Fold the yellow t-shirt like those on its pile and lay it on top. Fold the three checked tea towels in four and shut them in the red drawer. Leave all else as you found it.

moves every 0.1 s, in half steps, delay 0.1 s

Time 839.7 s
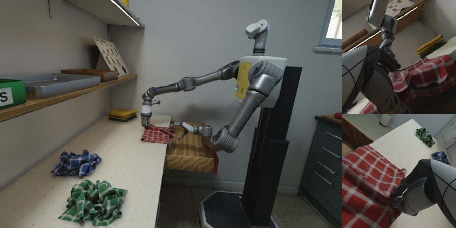C515 R462615574499600496500496400000t517543634i526554636m502552634r489550631e537541633 L514625575428567521564575481091t510503634i525395635m506395635r489395632e576593474

Rt505536481 L498506501501500502500
Rt505536481 L497506503501500502500
Rt505536481 L499506503501500502500
Rt505536481 L498504501501500502500
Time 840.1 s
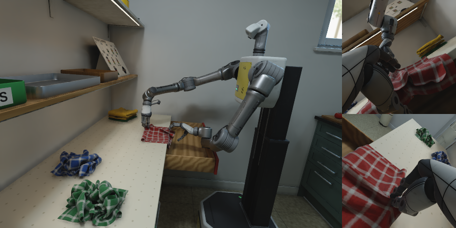C515 R462615574499600496500496400000t517543634i526554636m502552634r489550631e537541633 L513627576427565521563576481091t510503634i525395635m506395635r489395632e576593476

Rt505536481 L497504499501500502500
Rt505536481 L497502499501500502500
Rt505536481
Rt505536481
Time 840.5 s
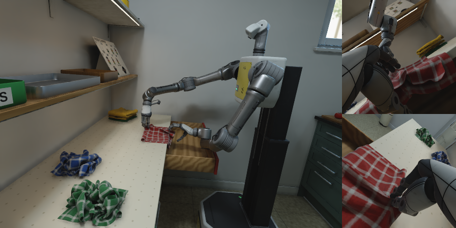C515 R462615574499600496500496400000t517543634i526554636m502552634r489550631e537541633 L512628576427564522562577482091t510503634i525395635m506395635r489395632e575593477

Rt505536481
Rt505536481
Rt505536481
R504498500t505536481
R508500499t505536481
R513502499t505536481
R516502497t505536481
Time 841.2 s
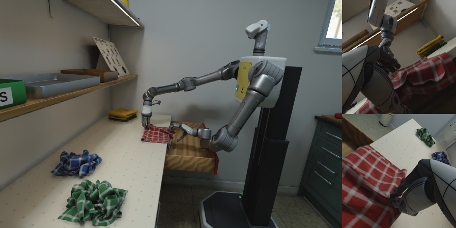C515 R462615574498600496500496400000t517543634i526554636m502552634r489550631e537541633 L512628576427564522562577482091t510503634i525395635m506395635r489395632e575593477

R518504496t505536481
R519504498t505536481
R517504499t505536481
R517504499t505536481
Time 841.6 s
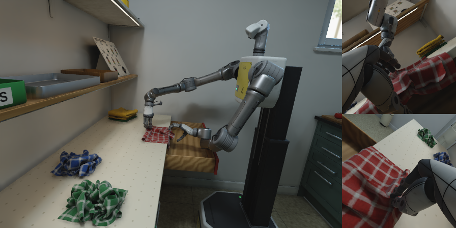C515 R466616574499600496500496400000t517543634i526554636m502552634r489550631e539542636 L512628576427564522562577482091t510503634i525395635m506395635r489395632e575593477

R516504497t505536481
R514502498t505536481
R513502499t505536481
R511500499t505536481e498496501
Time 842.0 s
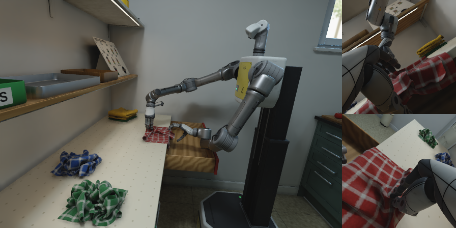C515 R468617574498600496500496400000t517543634i526554636m502552634r489550631e540543638 L512628576427564522562577482091t510503634i525395635m506395635r489395632e575593477

Rt505536481
Rt505536481
Rt505536481
Rt505536481
Rt505536481
Rt505536481 L504498498
Rt505536481 L507498497498502496500
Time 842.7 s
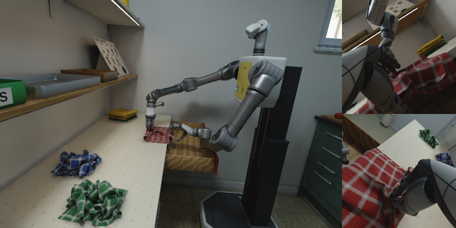C515 R469618574499600496500496400000t517543634i526554636m502552634r489550631e541542639 L512628576427564522562577482091t510503634i525395635m506395635r489395632e575593477

Rt505536481 L510498493497502493500e494498487
Rt505536481 L516498491498504490500
Rt505536481 L518498492498504490500
Rt505536481 L520498491497504488500
